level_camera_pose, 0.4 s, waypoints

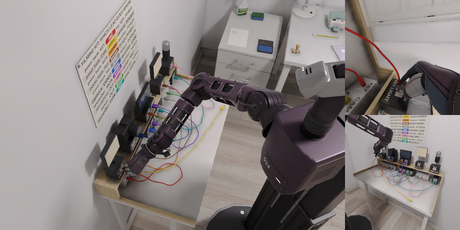R -183 1108 598, -69 70 21, -30 0 -96, 0, tips 13 33 104, 13 51 105, 6 37 57, -8 34 51, -17 32 47. Base. Camera 2048, 0 78 62, 100 0 0
R454777400431570521470500404000t500500500i500500500m500500500r500500500l500500500 B500500500

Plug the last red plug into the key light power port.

R452777401431570521470500404000t505530483i507468482m500500497r500501498l500501497
